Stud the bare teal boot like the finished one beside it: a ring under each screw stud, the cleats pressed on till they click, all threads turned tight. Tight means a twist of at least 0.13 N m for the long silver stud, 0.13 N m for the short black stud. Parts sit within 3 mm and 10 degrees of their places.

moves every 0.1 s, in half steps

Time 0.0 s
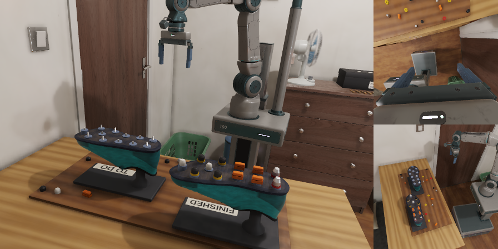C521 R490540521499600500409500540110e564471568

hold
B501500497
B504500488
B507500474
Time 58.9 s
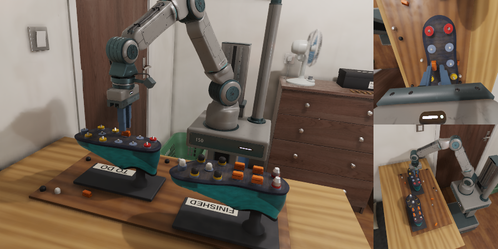C521 R457577439501600500473500404019e501485508

R461458459500498496507
R444474442
R433486436500500498500
R425502433
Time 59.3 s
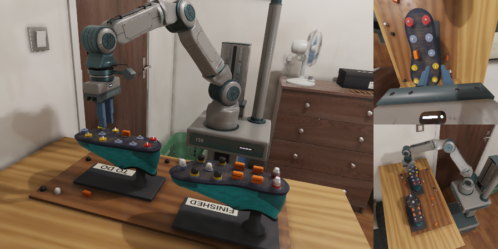C521 R447571428503600499474500403026e493493500

R419520434498500498500
R420542442
R423560451
R429578465
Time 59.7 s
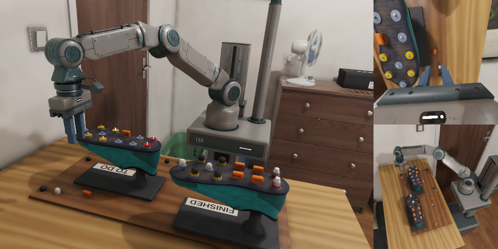C521 R428582415504600499474500403026e481514486

R434592476500500502500
R440602489500500504500
R447606499
R457600509500502504500
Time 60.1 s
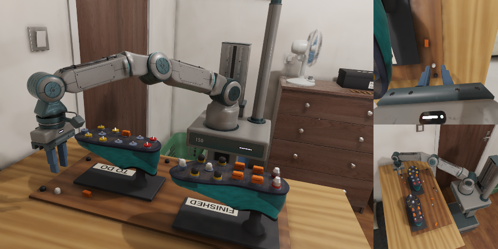C521 R416604413503600500474500404026e474536478

R466594518500502504500
R476580521500500504500
R485562522500500504500
R492534515
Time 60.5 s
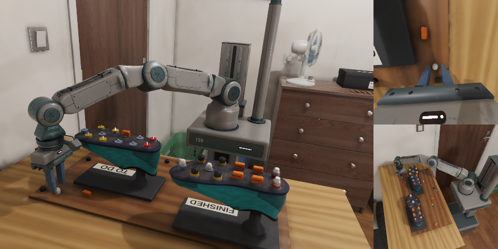C521 R411620417501600500473501404026e471544479

hold
hold
hold
R500516500
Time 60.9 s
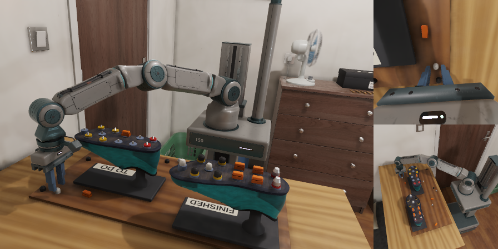C521 R411620418500600500473500404026e471543480

R500528500
R500524500
R500510500
hold
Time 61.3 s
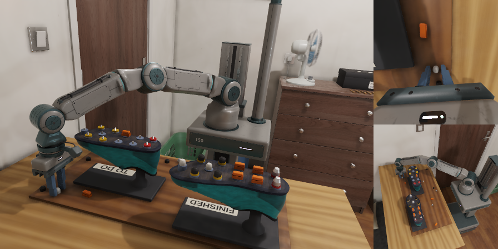C521 R411624418500600500473500404026e470545479

hold
R500500500500500500474
hold
hold
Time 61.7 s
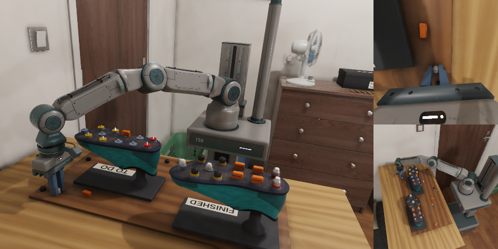C521 R411624418500600500473500404014e470545480

hold
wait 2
R494470501
R488438501
R485410508
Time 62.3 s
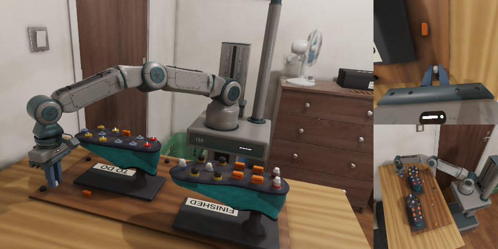C521 R409616418500600500473500404014e471544480

R484398514500498500500
R487388522
R496386529500500500500
R505388538
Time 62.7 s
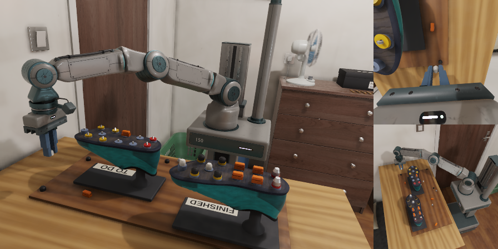C521 R407591423500600500474500404014e472535482

R514398547
R523416556
R534432560
R544456563e531402573
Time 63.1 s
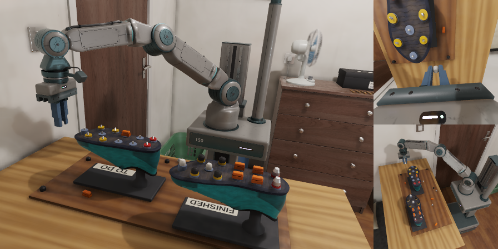C521 R412574435499600500474500404014e476514494

R552478562e535412572
R552498558
R547508551
R530510529
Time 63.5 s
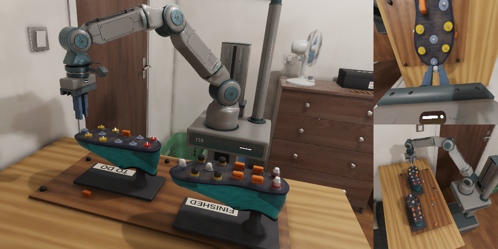C521 R423574447500600500474500403014e483498507

hold
hold
R498500500
R500498502500502500500
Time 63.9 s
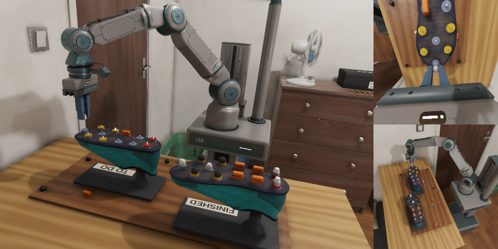C521 R423574447500600500474500404014e484497508

hold
R500510498
R498528498
R498536500
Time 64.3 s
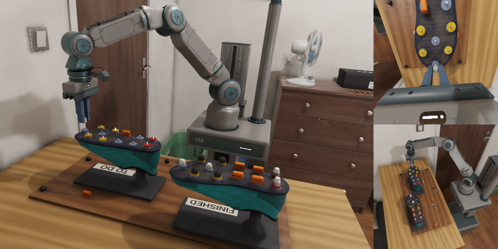C521 R423578447500600500473500404014e484497508

R500530502
R500522502
R500518500
R500514500
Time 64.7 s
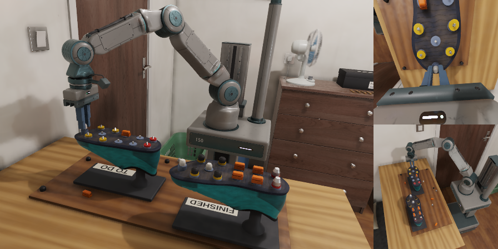C521 R423583447500600500473500404014e483499507

R500512500
R500508500
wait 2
R500512500
R500516500
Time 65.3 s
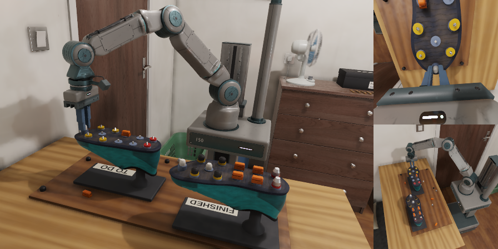C521 R423583447500600500473500404014e482499507

R500522500
R500526500
R502526500
R502524500
